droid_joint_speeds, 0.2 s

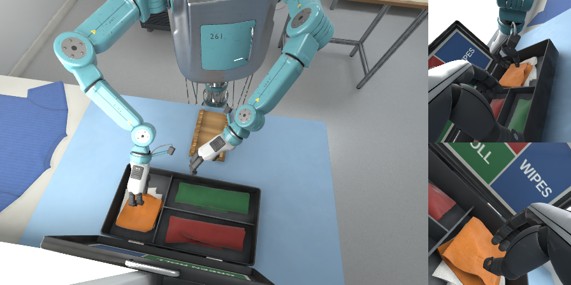R joints 86 53 -116 91 19 -54 103, 581 -385 937, 23 -14 -96, 88 -38 26, 23, tips 15 28 124, 21 66 125, 4 66 125. L joints 104 -12 -139 62 23 9 100, 530 -164 1004, 9 -22 -97, -38 89 -24, 70, tips 15 -5 124, 21 -89 125, 4 -89 126. Torso joints 392. Base. Camera 802 -209 1683, -45 12 -89, 20 98 3

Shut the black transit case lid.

[0.20, 0.12, 0.00, 0.00, 0.38, 0.26, -0.35, 0.71, -0.001, -0.014, 0.000, 0.000, 0.010, 0.000, 0.000, 0.015, 0.000, 0.00, 0.00, 0.00, 0.00, 0.00, 0.00, 0.00, 0.28, 0.000, 0.000, 0.000, 0.000, 0.000, 0.000, 0.000, 0.000, 0.000, 0.000, 0.000, 0.000, 0.00]
